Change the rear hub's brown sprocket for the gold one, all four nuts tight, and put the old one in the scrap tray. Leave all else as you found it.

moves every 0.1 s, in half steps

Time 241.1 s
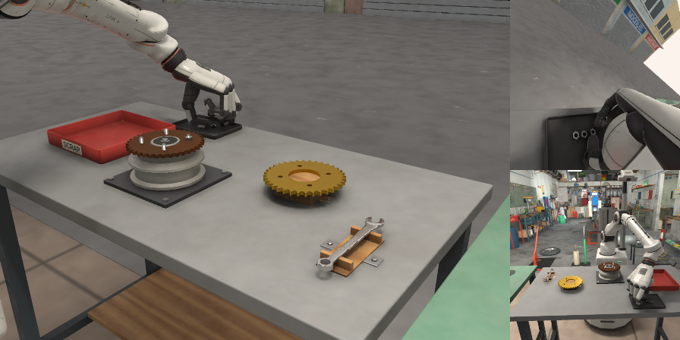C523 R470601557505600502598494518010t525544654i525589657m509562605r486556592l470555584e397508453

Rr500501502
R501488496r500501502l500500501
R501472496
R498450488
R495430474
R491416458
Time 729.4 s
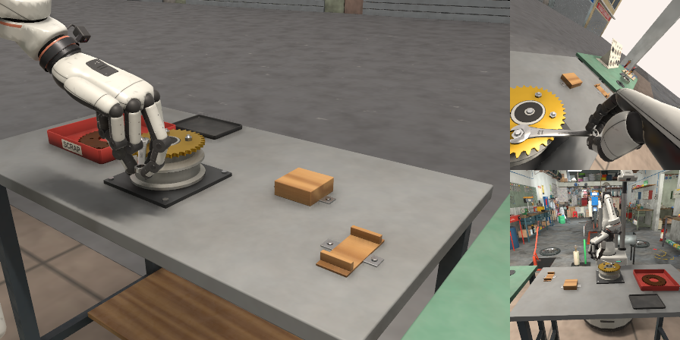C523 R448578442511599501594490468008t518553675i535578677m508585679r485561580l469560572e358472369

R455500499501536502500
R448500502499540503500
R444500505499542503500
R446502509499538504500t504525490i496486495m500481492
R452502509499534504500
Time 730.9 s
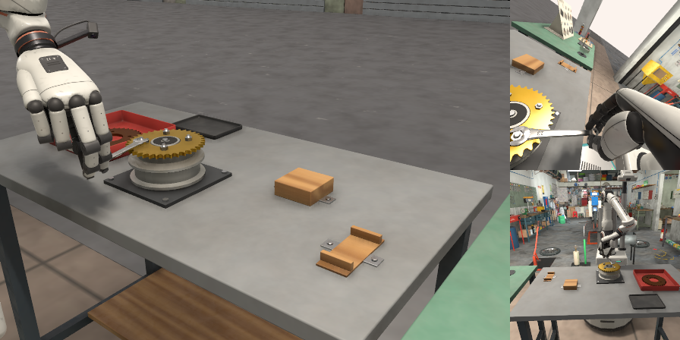C523 R427578445509599495560490420007t519555675i535580678m509587680r485561580l469560572e368470385

hold
hold
hold
R489500506501504502500
R486500507501506502500
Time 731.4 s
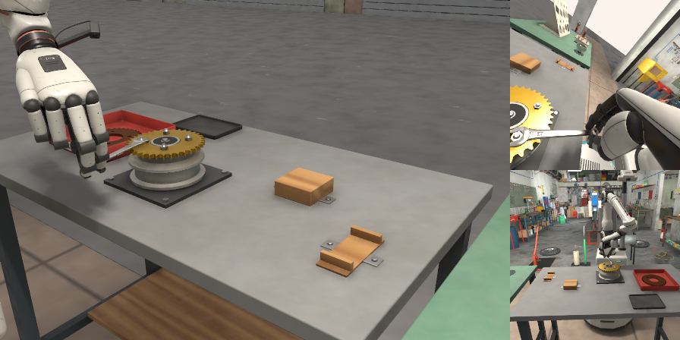C523 R426578445508599494557490418007t519555675i535580678m509588680r485561580l469560572e369470386

hold
R493498505503502501500t504523491i495484494m499480491
hold
hold
R491498505501504502500
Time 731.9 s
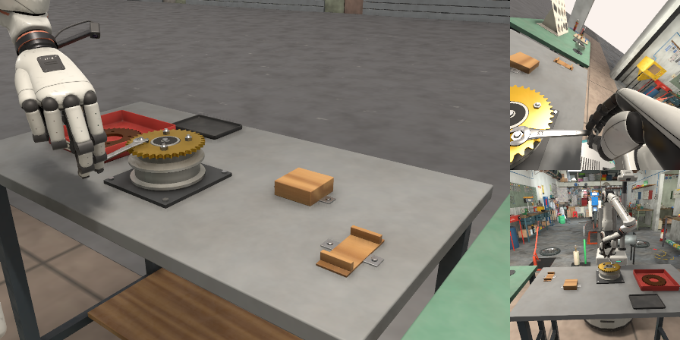C523 R426578445508599494556490417008t519555675i534580679m509588680r485561580l469560572e369470387

R488498507501508502500
R489498506
hold
hold
R491498505503504501500
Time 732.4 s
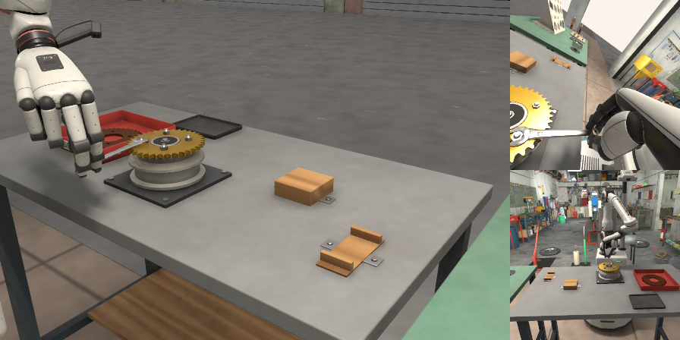C523 R425578446508599494553490415008t519555675i534580679m509588680r485561580l469560572e369470388

R488498507503506501500
R489500506
R491500505501502502500
R493498505
hold
hold
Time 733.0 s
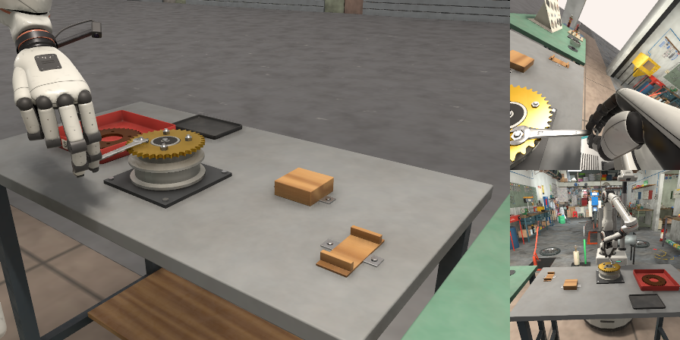C523 R423578446508599494551490414008t519555675i534580679m509588680r485561580l469560572e370470389

R491498505503504501500
R488498509502508499500
hold
R493500505501502502500t504522491m499479490
hold
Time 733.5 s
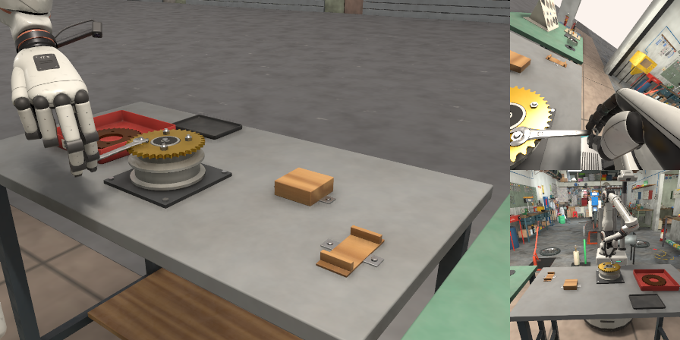C523 R423578447508599493547490413008t519555675i534580679m509588680r485561580l469560572e370470390

R495498504
hold
R492498507501504502500
R488498509501506502500
R488500509503506501500
hold
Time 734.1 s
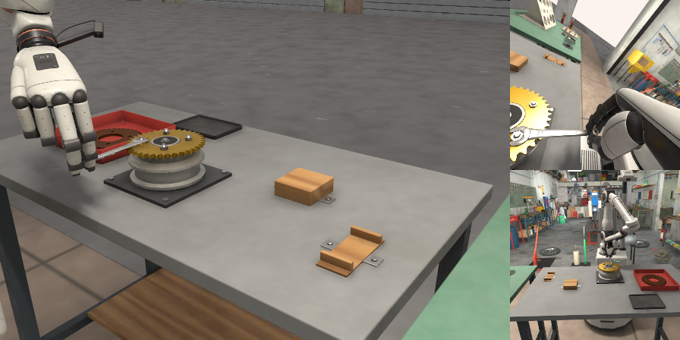C523 R422578448508599493545490411008t519555675i534580679m509588679r485561580l469560572e371470392

R495498504
hold
hold
R492498507501504502500
R488498509501506502500
R490498508
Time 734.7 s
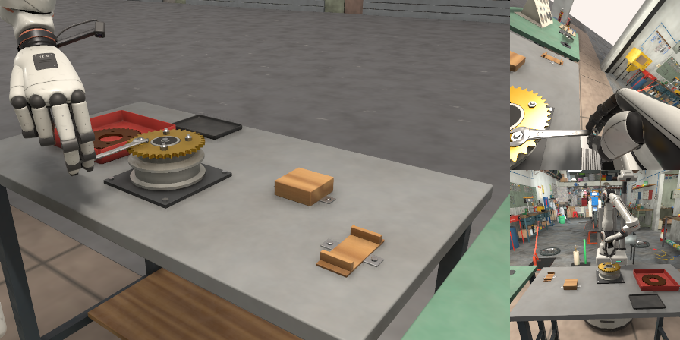C523 R421578448507599493542490410008t519555675i534580679m509588679r485561580l469560572e371470393

hold
hold
R492498507503504501500
R489498510503508501500
hold
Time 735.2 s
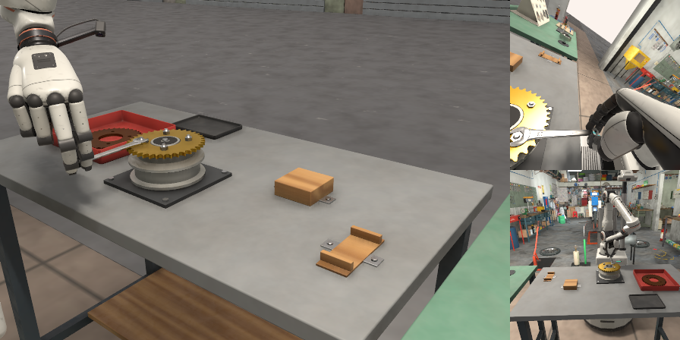C523 R420578449507600493540491409008t519555675i534580679m509588679r485561580l469560572e371470394

hold
hold
R490498508501504502500
R487498511501508502500t504521492i496483493m498478490
hold
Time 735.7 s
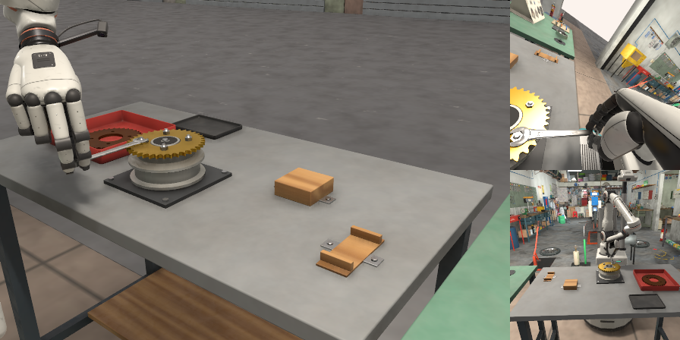C523 R419578449507599492537490407008t519555675i535580679m509588679r485561580l469560572e372471395

hold
hold
R490498508503504501500
R487498511503506501500
hold
R494498506500502500500
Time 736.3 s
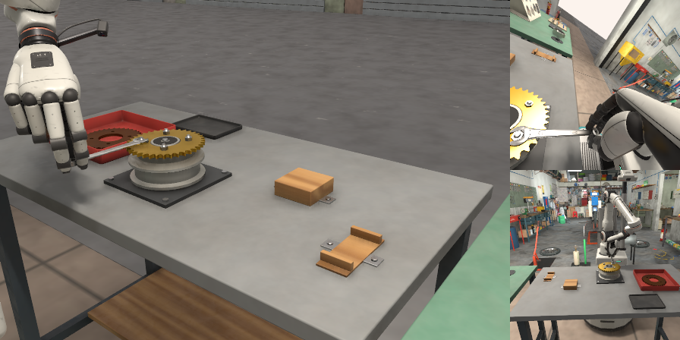C523 R418578450506600492534491406007t519555675i535580678m507587679r485561580l469560572e372471396

hold
hold
R492498507503504501500
R489498510503508501500
hold
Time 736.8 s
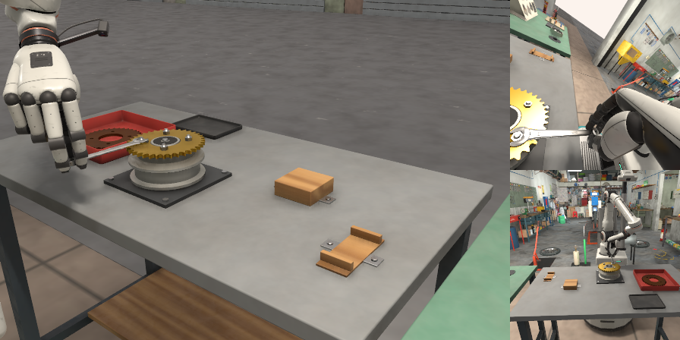C523 R417578451507599492531490405007t519555675i535580678m507587679r485561580l469560572e372471398

hold
hold
R493498509501504502500
R489498510501508502500
R491498510
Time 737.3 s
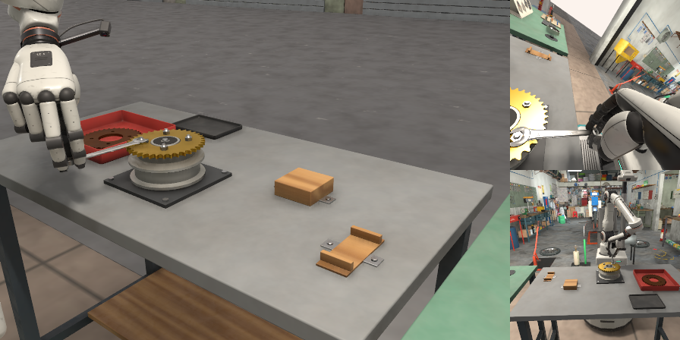C523 R417578451506599491528490405007t519555675i535580678m507587679r485561580l469560572e373471399

hold
R494498506503500501500
hold
hold
R493498509503504501500
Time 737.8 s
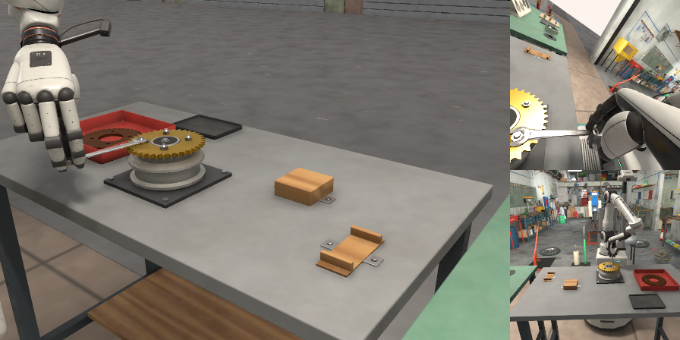C523 R416578452506599492527490404007t519555675i535580678m507587679r485561580l469560572e373471399

R490498512503508501500
Rt504520493i495482493
hold
hold
R493498509501504502500
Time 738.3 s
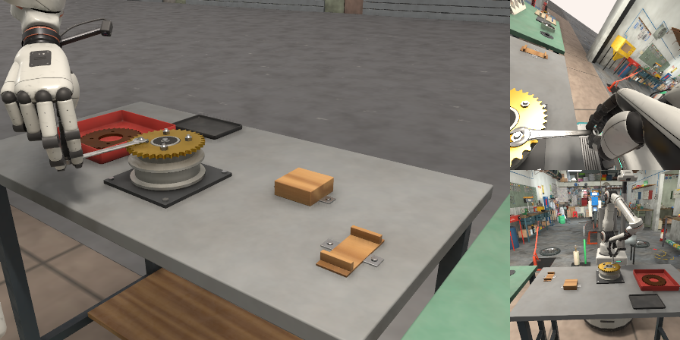C523 R416578453506599492524491403007t519555675i534580678m507587679r485561580l469560572e373471400

R490498512501506502500
hold
R493498509503502501500t505523491i496484494m501481492
hold
hold
R498498501503494501500
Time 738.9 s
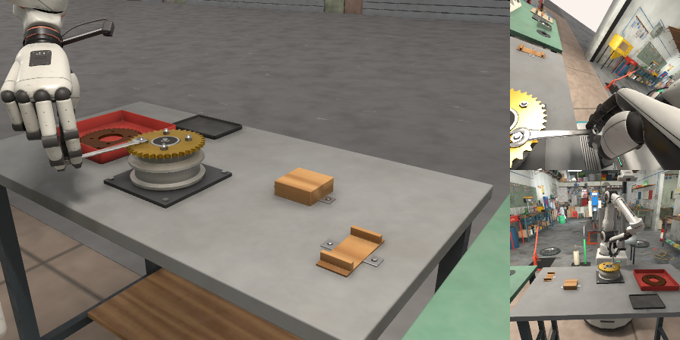C523 R415578453506599491521490403007t519557675i535582679m509589680r485561580l469560572e373472402

R504498494503488501500
R507498491501486502500
R507498491500488500500
R505498492502492499500
R503498490502496499500
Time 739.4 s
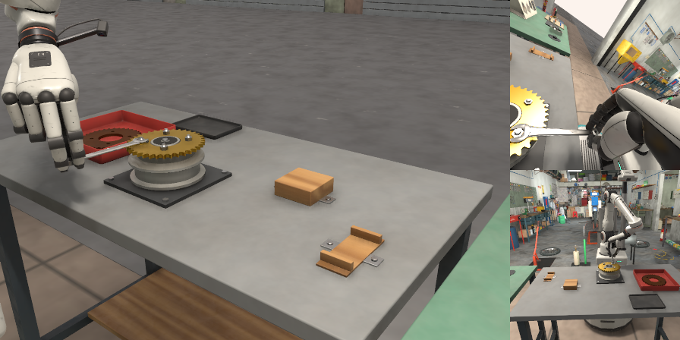C523 R417578451506600493532491406008t520554675i535580679m509587680r485561580l469560572e372471397

R500498489500498500500t504525490i496485494
R497500491
R494500489
R493498488
R495496485
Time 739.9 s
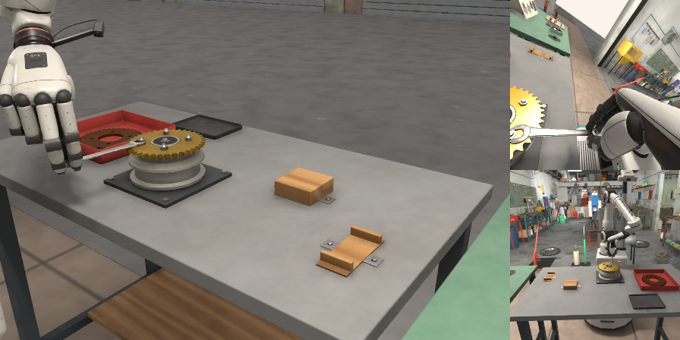C523 R416578449506600493532491406008t520554675i534580678m509586679r485561580l469560572e371470395

R495496485
R497496491
R499498496
hold
hold
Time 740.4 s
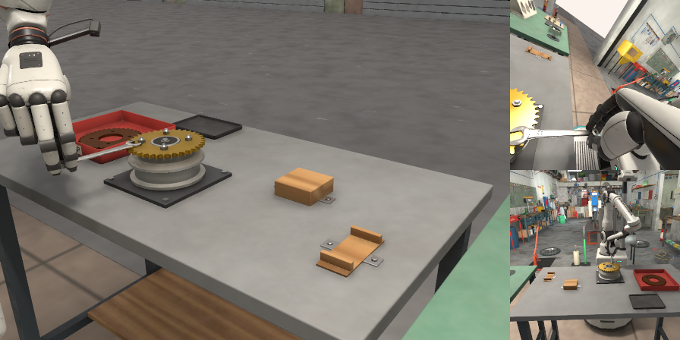C523 R415578447506600493532491406008t519554675i534580678m509586679r485561580l469560572e371470393

R500482500
R504464499
R520450491
R542450481
R567466467
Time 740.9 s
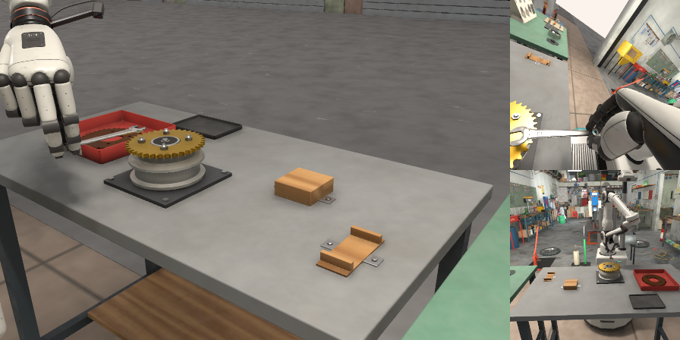C523 R419568445506600493532491406008t519554675i534579678m509586679r485561580l469560572e369470388

R589484457i497487495m499483493
R597494452
R596498453
R597498452499498496500
R599498451
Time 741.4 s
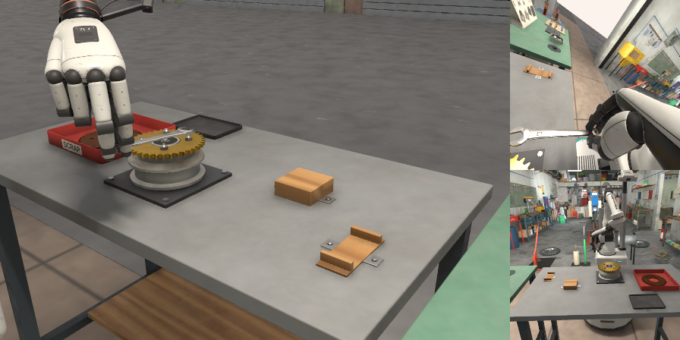C523 R445566433505600493533492406007t519554675i535579678m508586679r485561580l469560572e370470388

R597498452
R596498454
R598498454
R596498453t504526489
R597498452501498496500
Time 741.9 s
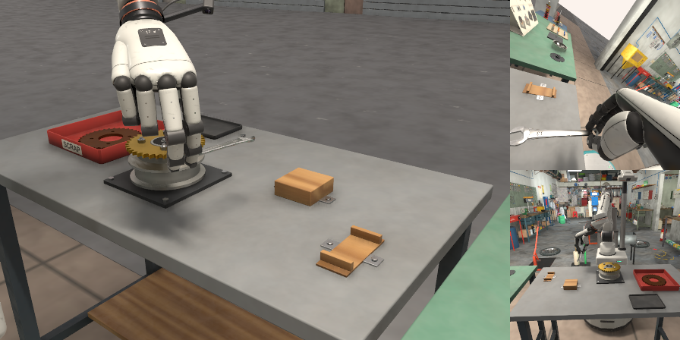C523 R472566420505600493533492406007t519554675i535579678m508586679r485561580l469560572e377471393

R596498453
R597498452
R596498454498498494500
R598498454
R598500454
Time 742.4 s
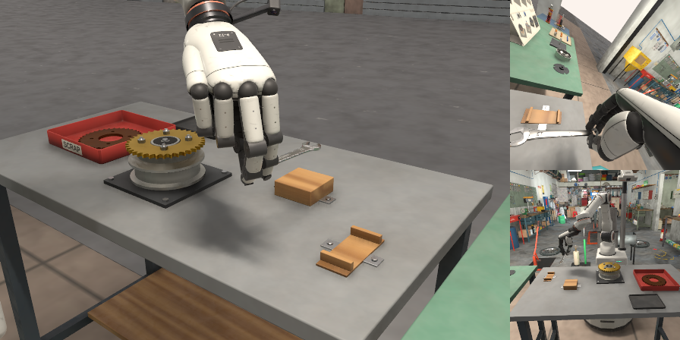C523 R499565407506600493534491406007t519554675i535580678m508586680r485561580l469560572e391474397

R596506453
R591516456
R572544465
R551576475
R526592489
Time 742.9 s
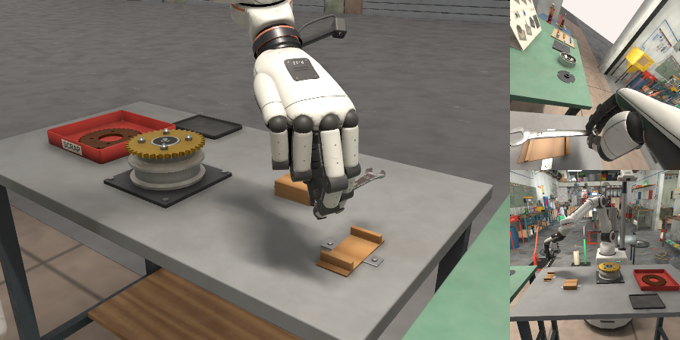C523 R520575397505600493534491406007t519554675i535580678m508586680r485561580l469560572e408480399

R506590498
R496574501
R496556501501498497500
R498536501
R498526501
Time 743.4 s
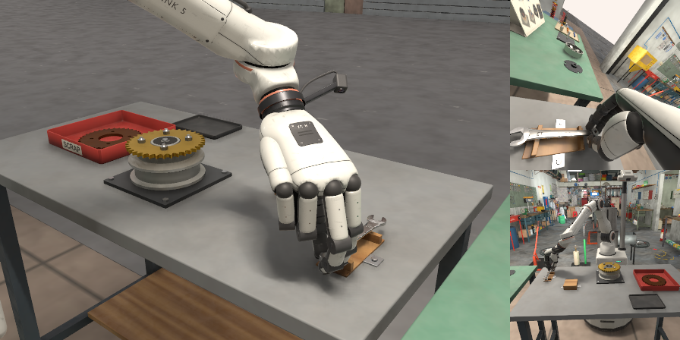C523 R522593397507600493535491407007t519554675i535580678m508586680r485561580l469560572e414484401

R498512501
hold
hold
hold
R497500499
hold
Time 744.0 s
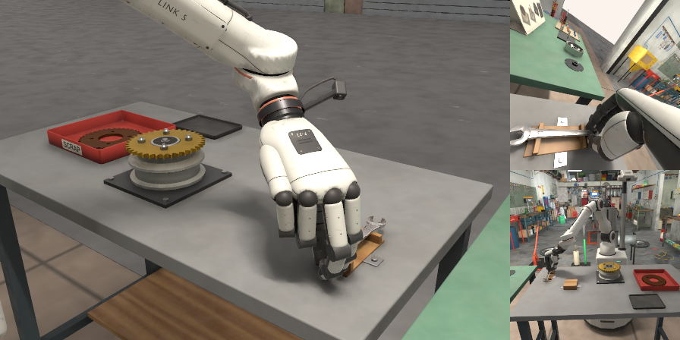C523 R522595397507599493535491407007t519555675i535580678m508587680r485561580l469560572e415485401

hold
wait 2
Rt502513496i498493498m500491497
Rt499500500i500499500m500499500
Rt500499500i500501500m500501500
Rt500499500i500502500m500501500
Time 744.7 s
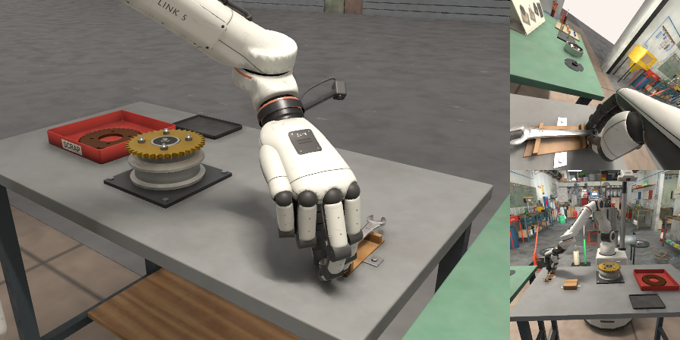C523 R522595397507599493535491407011t519552675i535581679m508588680r485561580l469560572e415485401

Rt500499499i500502499m500502499
Rt500498499i500503499m500503499
Rt501490501i499512500m500507499r500499502l501498504
Rt502487502i499514500m500506499r500497509l500498504
Rt502491502i499509500m501502499r500499507l501497508
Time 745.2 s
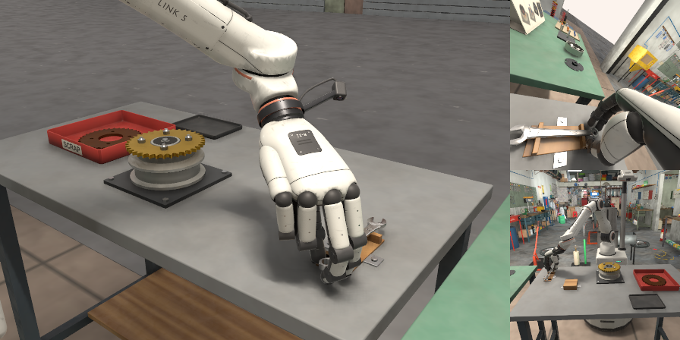C523 R521595397507600493535491407028t519545675i534594678m508595679r486558585l469558576e415485401

Rt503493501i499502500r500499504l500499505
Rt503493501i499498500r500500503l501500505
Rt504492502r500500503l501500502
R498488501500494500500t504492502i500499500r500500503l501500502
R499472496501484502500t505491502r500500503l500500502
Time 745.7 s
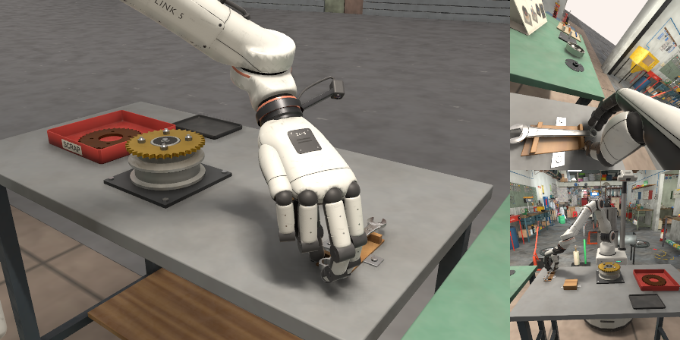C523 R521594396507600493538491408032t520540677i533593678m509594678r486558590l469557582e414484401

R499464492503474503500r500500503l500500502
R497470486505466507500t502498501
R495478485505464507500t498503500r500499502l501499501
R495484487504470505500t498504499l501499501
R497490492501482502500t498504499
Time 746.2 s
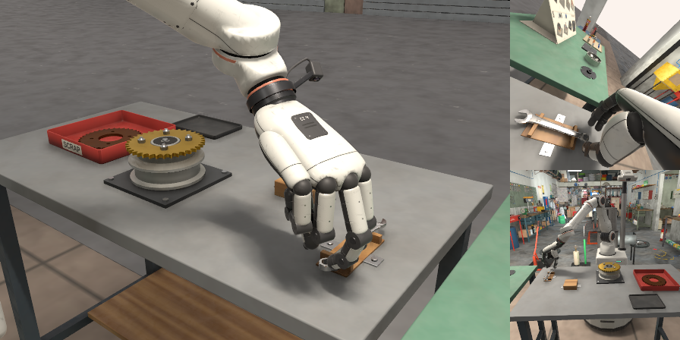C523 R521588393503600497563496422034t522538677i534593678m509594678r486557594l470556584e405478395

R499496496500492500500
R497498499
hold
hold
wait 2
R496498501
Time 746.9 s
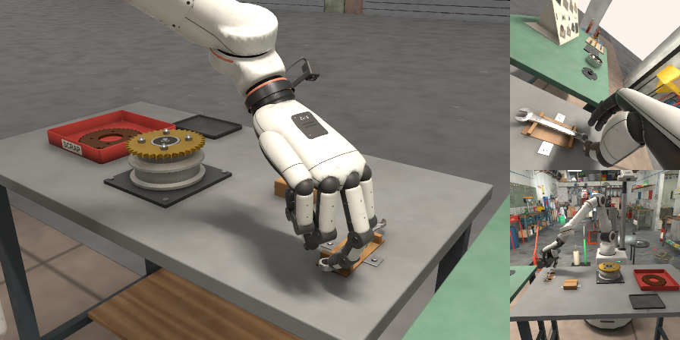C523 R521588393503600497565496424032t522540677i534593678m509594678r486557594l470556584e404478394

hold
hold
R499498498
hold
hold
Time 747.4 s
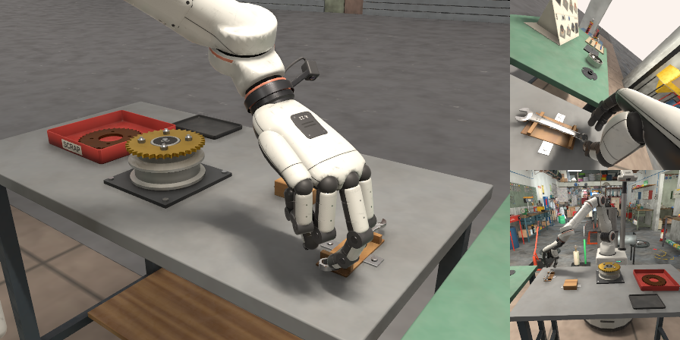C523 R520588393503600497565496424032t522540677i534593678m509594678r486557594l470556584e404478394

hold
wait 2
R505508507500506500500
R512520515500512500500
R511524513500510500500
R504520505
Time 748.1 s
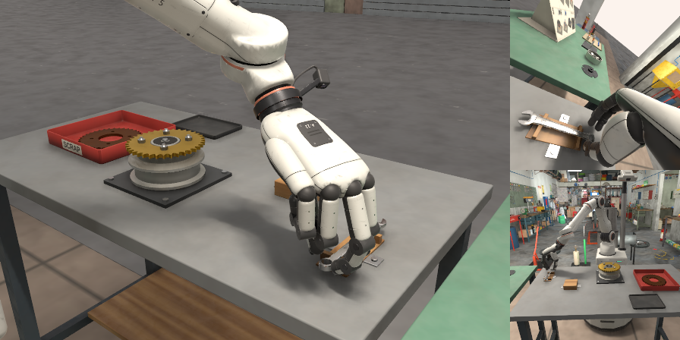C523 R522592395502600497560496420032t522540677i534593678m509594678r486557594l470556584e408480396

R498516501
R497512499
R499508498
R499506498
hold
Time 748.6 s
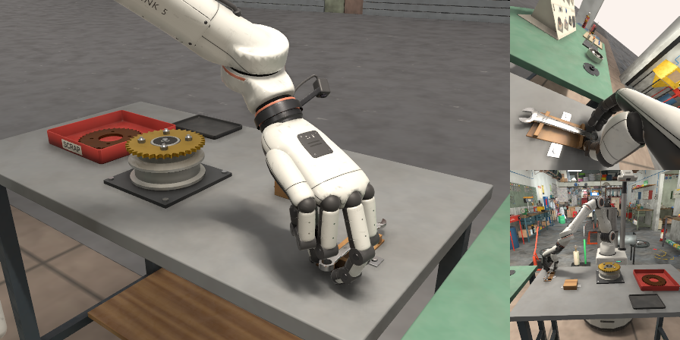C523 R523595395502600497560496420032t522540677i534593678m509594678r486557594l470556584e410481397

hold
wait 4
Rt500505500i500494500m500494500
hold
Rt500505500i500494500m500494500
Rt500504500i500494500m500494500
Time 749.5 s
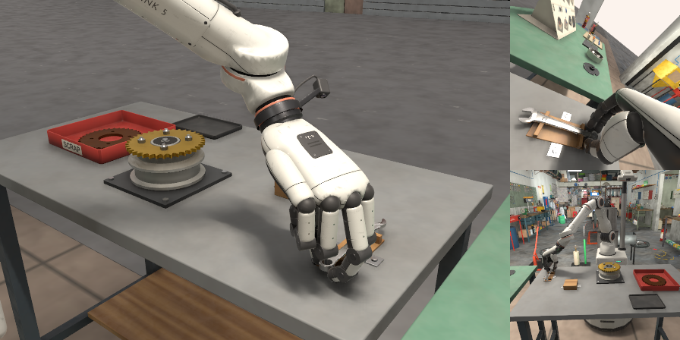C523 R523595395503600497560496420021t522545677i534587678m509588678r486557594l470556584e410481397

Rt500504500i500494500m500494500
Rt499505500i500494500m500494500
Rt499500500i500494500m500499499
Ri500494500
R498500501i500494500
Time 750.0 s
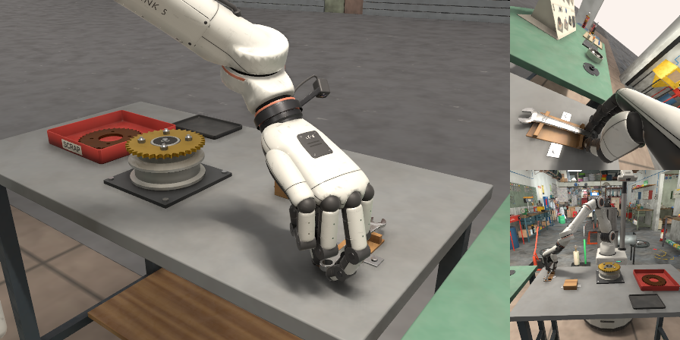C523 R523595395503600497560496420014t521546677i534578679m509585678r486557594l470556584e410481397

Rt500508498i499497499m500495499
Rt502519495i498494497m499491497r500500496l500500497
Rt502525492i498491495m499489495l501501496
Rt502523493i498491496m499489495r500500496
Ri498490496m499488495r500500496l501501496
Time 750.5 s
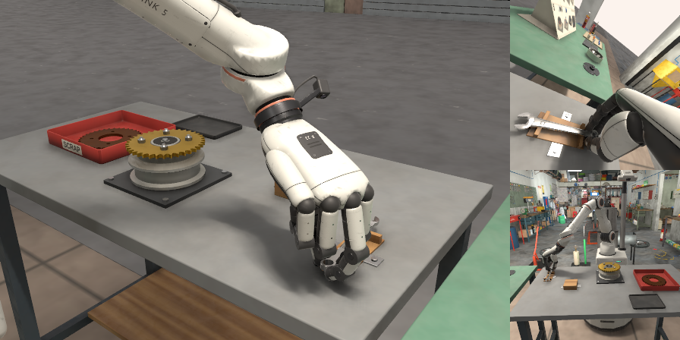C523 R523595395502600497560496420010t521549676i534577678m509583678r486557589l470556581e410481397

Rr500500496
Rr500501496l501501497
Rt503522493i497490496m500488495r500501496l500501497
hold
Rt503523492i497489496r500501496l500501497
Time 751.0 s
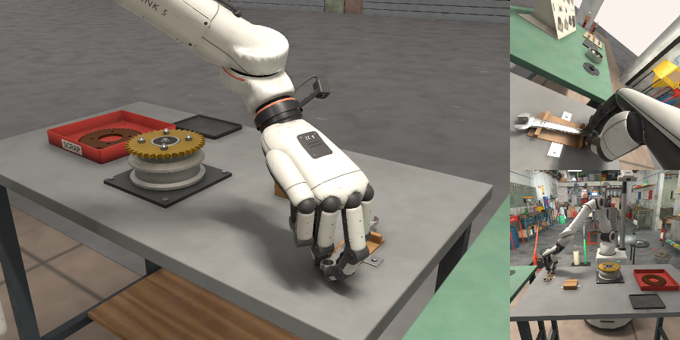C523 R523595395502600497560496420009t521549677i533577678m509583678r486558584l470558576e410481397

Rt503524492r500501496l500501497
Ri498488495m499487494
R497494499t503525491r499502498l500501498
R497488499i497487495m499486494
R497480499t503526491r499502499
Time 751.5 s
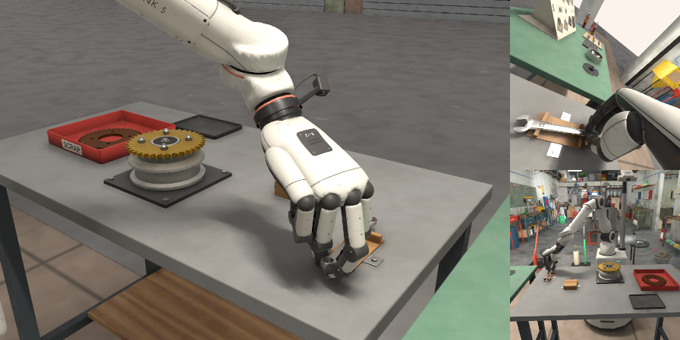C523 R522594395502600497560496420009t521550676i534577678m508583678r486560580l469560572e410481397

R498474501
R498466501t503527490
R500460500i497486494
R500460500t503529489i496485494m500485493
R497466499
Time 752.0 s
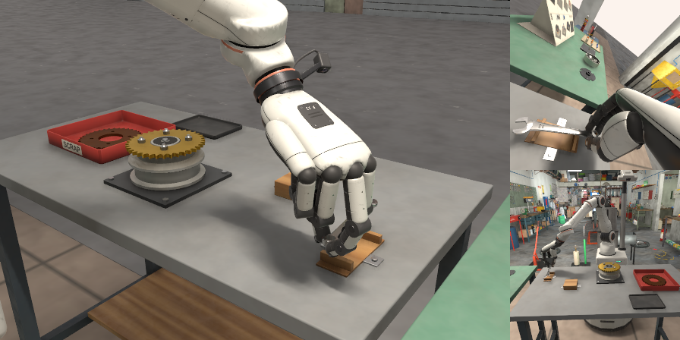C523 R522585395503600497560496420009t521550676i534577678m509583678r485561579l469560572e406479396

R497474499
hold
hold
hold
hold
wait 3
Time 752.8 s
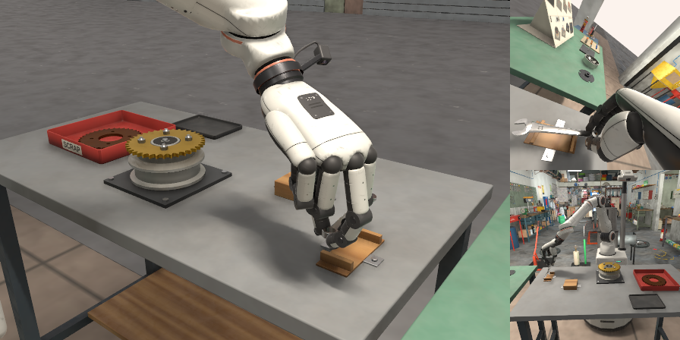C523 R522583395502600497560496420009t521550676i533577678m509583678r485561579l469560572e405478395

R498480501
R498460501
R496438506502496499500
R493428515500488500500
R485444540500468500500
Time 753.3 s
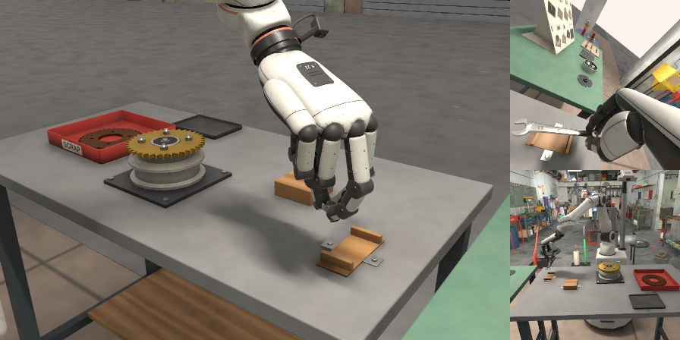C523 R522571397503600497563496422009t521550676i533577678m509583678r485561579l469560572e400476394

R478470563500448500500
R472488574500440500500
R472494574502440499500
R472498574504438499500
R475498571504440499500
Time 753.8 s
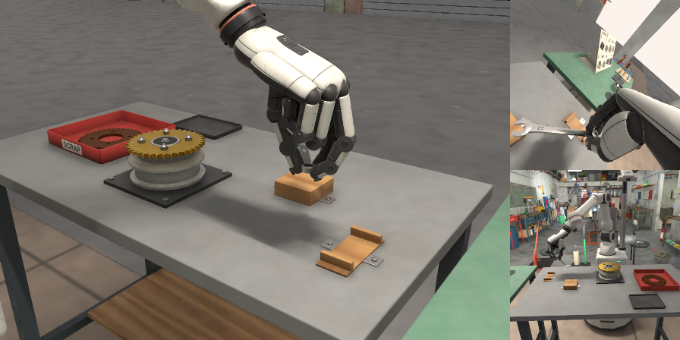C523 R515567416504600498594496466009t521550676i533577678m509583678r485561579l469560572e387472392

R475498566504444499500
R479498559504450499500
R480498552504456499500
R483498547504462501500
R483498542504466501500
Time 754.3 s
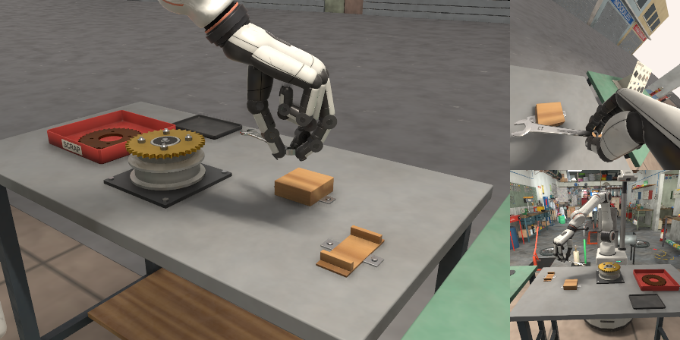C523 R510566432505600500599495510009t521550676i533577678m509583678r485561579l469560572e382471390

R485500540504466501500t505529489
R486500537504468501500
R490498536503470501500
R488498536503472501500
R486500537504472501500
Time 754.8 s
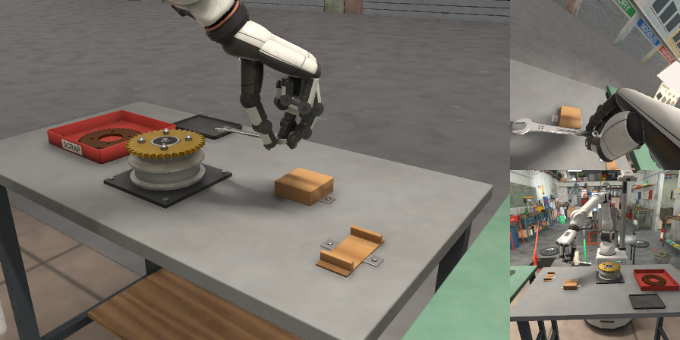C523 R507566443505600501592495539009t521550676i533577678m509583678r485561579l469560572e383471390

R485500535504470501500
R488498536503468501500
R486498539503468501500
R485500542503466501500
R484500544503462501500
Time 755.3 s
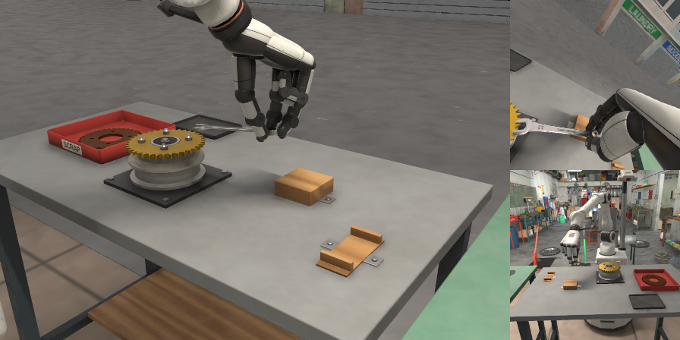C523 R503566453505600503576495565009t521550676i533577678m509583678r485561579l469560572e386472392

R482500549503460501500
R480500556503454501500
R481502558503452503500
R481510558503452503500
R482522556503454503500
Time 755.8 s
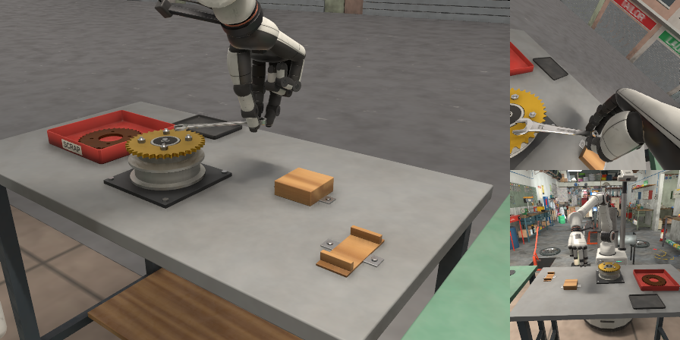C523 R498566467503600504546495589009t521550676i533577678m509583678r485561579l469560572e395475396

R487536535503472503500
R496546512503490501500
R497540499
R499528496503500501500
R499514496
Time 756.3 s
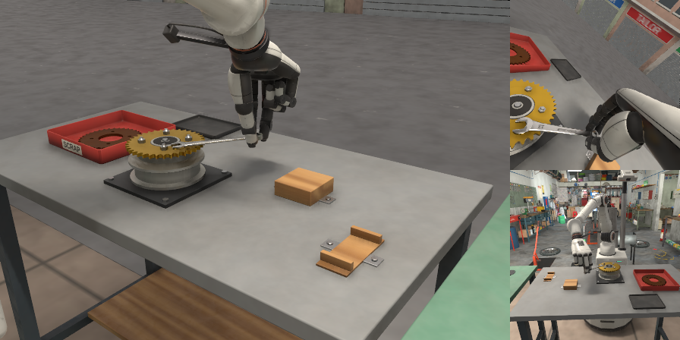C523 R497577473502600505530494595009t521550676i533577678m509583678r485561579l469560572e401477399

hold
hold
hold
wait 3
R494498496500502500500
R488498491500504500500
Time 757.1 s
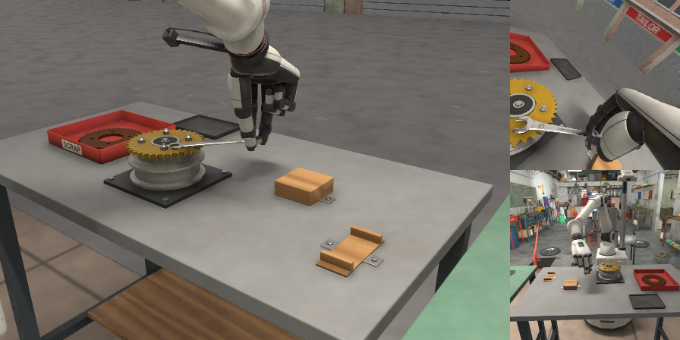C523 R496578473502600505531494595009t521550676i533577678m509583678r485561579l469560572e401477399

R489496493
R490496495
R494498496500498500500
R496498495
R498498488500502500500
